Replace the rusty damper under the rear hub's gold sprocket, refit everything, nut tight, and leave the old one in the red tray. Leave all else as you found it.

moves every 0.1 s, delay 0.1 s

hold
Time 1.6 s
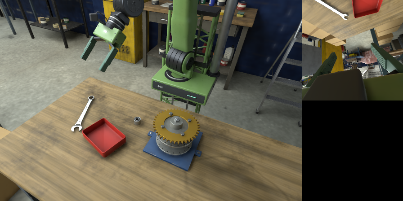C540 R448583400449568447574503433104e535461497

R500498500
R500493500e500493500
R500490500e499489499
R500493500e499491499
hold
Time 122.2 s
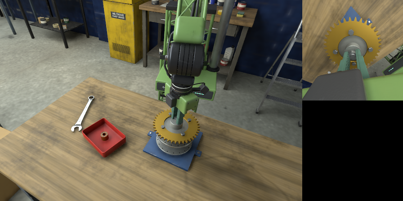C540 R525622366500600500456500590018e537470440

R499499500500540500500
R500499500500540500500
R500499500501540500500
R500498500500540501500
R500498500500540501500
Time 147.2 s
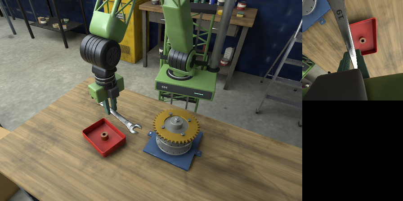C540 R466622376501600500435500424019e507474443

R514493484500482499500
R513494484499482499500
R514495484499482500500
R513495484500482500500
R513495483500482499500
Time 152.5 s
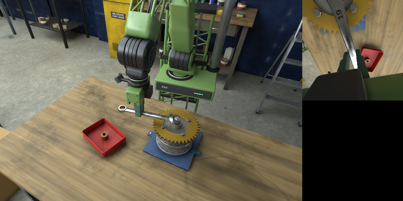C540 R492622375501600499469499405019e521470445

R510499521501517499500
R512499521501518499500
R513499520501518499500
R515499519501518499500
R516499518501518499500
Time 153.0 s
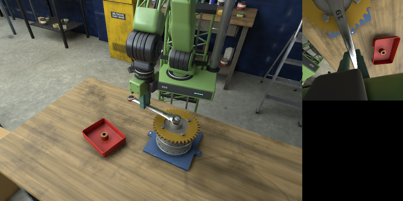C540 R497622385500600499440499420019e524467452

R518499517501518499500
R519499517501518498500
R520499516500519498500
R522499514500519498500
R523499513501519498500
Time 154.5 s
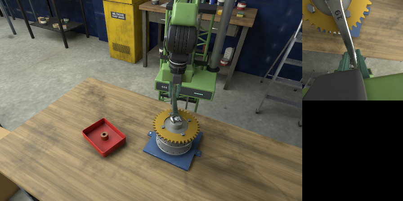C540 R527622400498600499401498513019e540462464

R528499493500520498500
R527499492499520498500
R525499491499517498500
R522499490499515497500
R519499491499513497500
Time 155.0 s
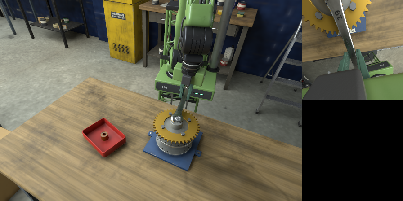C540 R537622398498600500409498541019e544463462

R516500491499511498500
R514500492499509498500
R512500493499506498500
hold
hold
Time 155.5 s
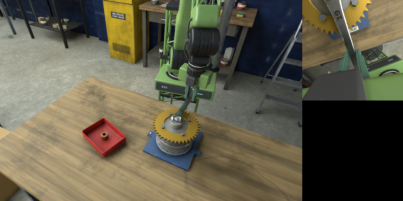C540 R541622396498600500415498553019e545463461

hold
R510500493499505498500
R512500492499507498500
R513500492499507497500
R512500492498506497500
R511500493498505498500
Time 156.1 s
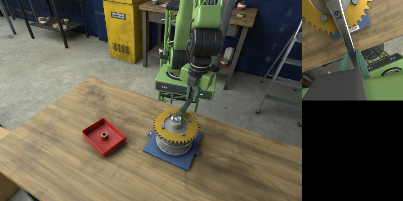C540 R543622395498600501418498557019e546463460

hold
hold
hold
R510499493499505498500
R512499491498506498500
R512500491498507497500
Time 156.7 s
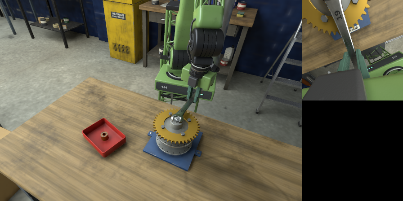C540 R543622395498600501420498560019e546463460

R512500491498507497500
hold
hold
hold
R510500492499504498500
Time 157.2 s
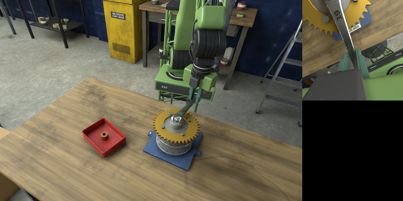C540 R545622394498600500423498564019e547463459

R511499491499506498500
R512499490498507498500
R511499490498507498500
hold
R509500492
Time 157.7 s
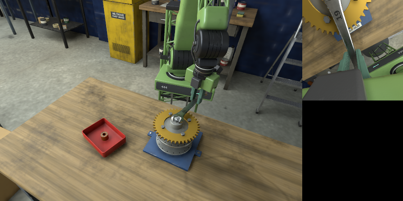C540 R546622393498600501427498568019e547464458

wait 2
R510499491498504498500
R511499490498506498500
R511499489498506498500
R512500488498506497500
hold
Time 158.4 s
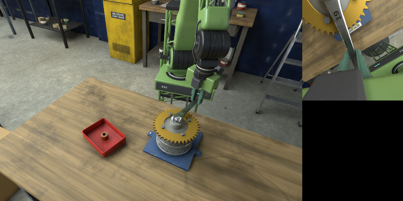C540 R547622392497600501429497571020e548464457

R512500489497504497500
hold
hold
R509499491497501497500
R507499493497498497500
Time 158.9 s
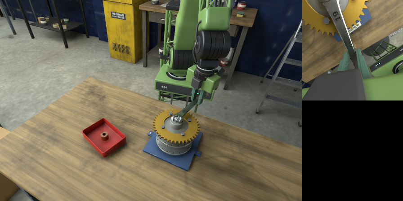C540 R547622392497600502431496572020e548464457

R504499496497495497500
R501499499498494498500
R499499501498495498500
R499499502499495499500
R502499507
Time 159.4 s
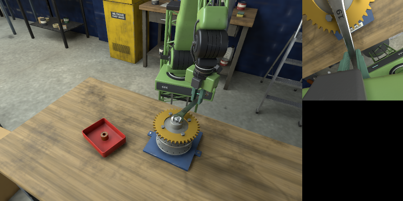C540 R547622392500600500424500565019e547463459

R505498511
R505493512
R504489509
R503487505
R501486501
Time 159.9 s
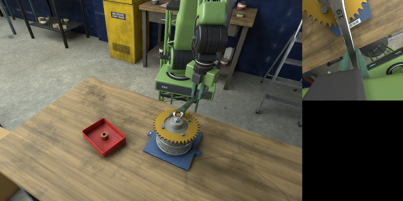C540 R548619398500600500422500563019e547462465

R500485499
R500485500
R500488500
R500492500
hold
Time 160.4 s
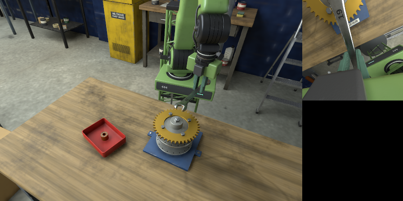C540 R548612398500600500422500563019e547460473

hold
hold
B500500495
B500500482
B500500464
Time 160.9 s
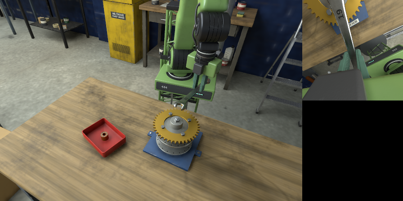C540 R547611398500600500423500564019e547460474

B500500450
B500500442
B500500442
B500500449
B500500462
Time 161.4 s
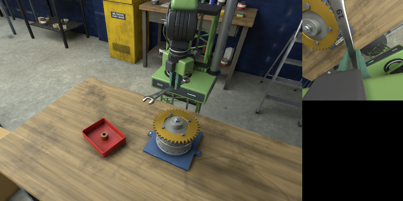C540 R523611401500600500437500578019e539460475

B500500480
hold
R500499500500500501500
hold
hold
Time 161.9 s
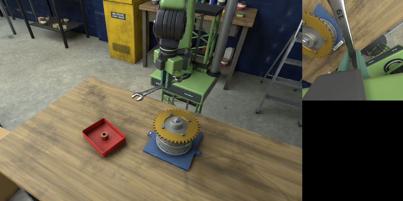C540 R516611403499600500442500581019e535460476

R499500500
R491502501500498500500
R482506503500496500500
R470510505500494500500
R461513506500492501500
R455515507500491501500
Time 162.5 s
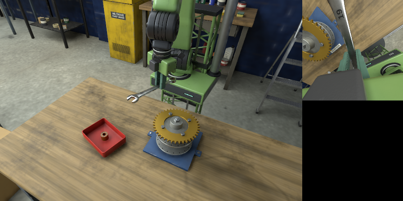C540 R509613404500600500437500577019e532461474

R452516507500490501500
R449517508500489501500
R449517507500489501500
R450517508501488501500
R450517508501488501500
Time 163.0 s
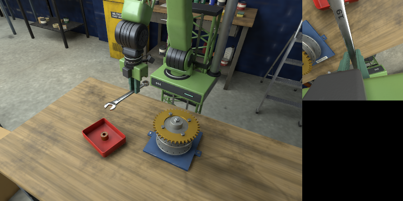C540 R479623408500600500421500562019e513466463

R449517508500488500500
R449517508500487500500
R450518507500486501500
R451519507500486501500
R451520508500486501500
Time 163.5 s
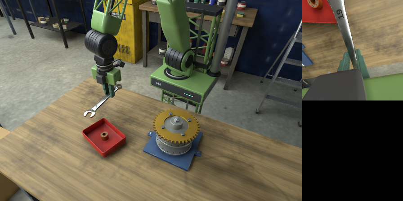C540 R454632411500600500409500542019e496471457

R452523507500486501500
R456525507500486500500
R461527505500486500500
R474526504500487501500
R487523502500490501500
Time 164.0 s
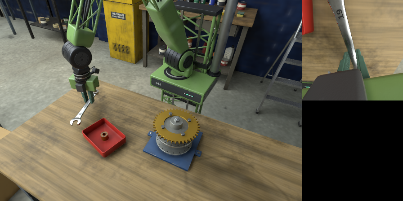C540 R429646415501600501401501517019e473482451

R496517501
R499512500
R500506499499499500500
R500503499
hold
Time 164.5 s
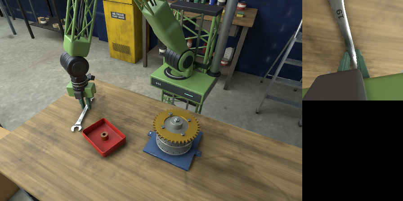C540 R426655415500600500400500507019e466488447

hold
R500500500501500500510
R500500500501500500508
hold
hold
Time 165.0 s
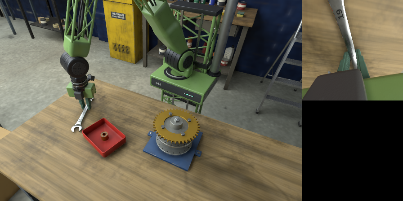C540 R426655415500600500400500507019e466488447

hold
hold
hold
hold
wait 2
R500493500
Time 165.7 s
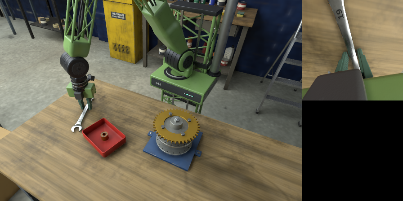C540 R426655415500600501400500507027e466488447

R500484500499500500540
R500474500497500503540
R500468500494500507540
R503462502492500510540
R505459504492500510540
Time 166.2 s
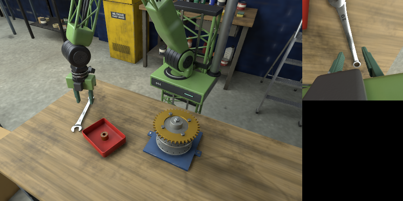C540 R426642415493600494400493507058e474481454

R508462506492500510539
R509467507493500509500
R509475507494500507500
R507482506496500505500
R504489504497500503500
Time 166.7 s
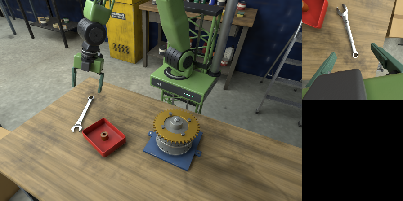C540 R430624419477595481403478509104e494468470

R502494502
R500498500
hold
hold
hold
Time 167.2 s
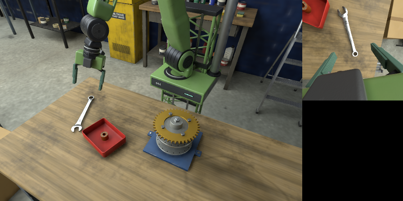C540 R431622420475595479403477509104e498467473

hold
hold
hold
hold
hold
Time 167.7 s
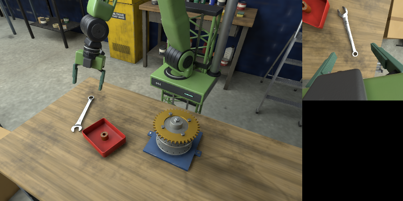C540 R431622420475595479403477509104e498467473

done
